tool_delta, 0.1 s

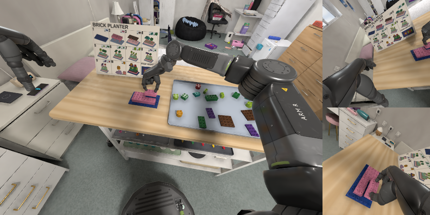R -39 379 437, -2 99 -10, -98 0 17, 20, tips 15 24 125, 14 74 125, 7 44 65, -10 42 58, -22 41 53. L -336 186 271, 1 100 0, 20 0 -98, 96, tips 15 12 123, 21 -106 124, 4 -106 125, -13 -107 122, -28 -104 102. Base. Head -11 40. Camera 448, 3 77 64, 100 -4 0

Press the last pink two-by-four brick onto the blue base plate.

R499499508500500500485t500508498i501492499m500500500r500500500l500500500 L500500500 B500500500 E501500
